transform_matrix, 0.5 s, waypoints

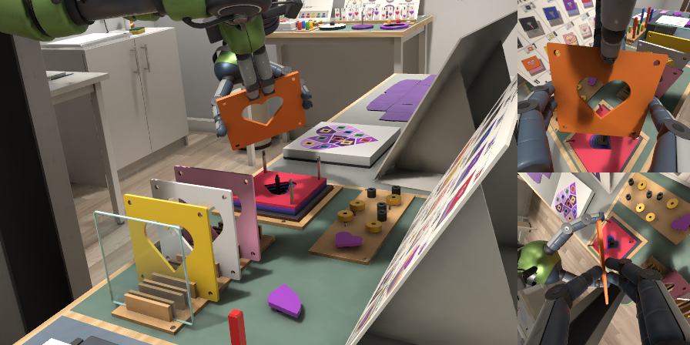R 422 88 231, -15 50 -85, 64 -61 -47, 3, tips 0 -10 145, 12 10 146, -12 10 147. L 408 126 176, 62 -55 -56, -75 -62 -23, 125, tips 0 71 145, 12 -71 146, -12 -71 146. Base. Camera 850 -637 414, -48 80 -36, 87 49 -8
right matrix: 0.753 0.641 -0.149 0.422 0.617 -0.610 0.497 0.088 0.228 -0.466 -0.855 0.231; gripper: 0.003; thumb: 0.000 -0.010 0.145; index: 0.012 0.010 0.146; middle: -0.012 0.010 0.147
left matrix: 0.222 -0.748 0.625 0.408 -0.560 -0.623 -0.547 0.126 0.798 -0.229 -0.558 0.176; gripper: 0.125; thumb: 0.000 0.071 0.145; index: 0.012 -0.071 0.146; middle: -0.012 -0.071 0.146
base: 0.000 0.000 0.000

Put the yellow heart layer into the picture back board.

right matrix: 0.861 0.503 -0.075 0.421 0.493 -0.787 0.370 0.021 0.127 -0.356 -0.926 0.236; gripper: 0.005; thumb: 0.000 -0.012 0.144; index: 0.012 0.011 0.146; middle: -0.012 0.011 0.146
left matrix: 0.575 -0.606 0.550 0.396 -0.503 -0.792 -0.347 0.152 0.645 -0.077 -0.760 0.147; gripper: 0.110; thumb: 0.000 0.036 0.150; index: 0.012 -0.042 0.151; middle: -0.012 -0.042 0.151
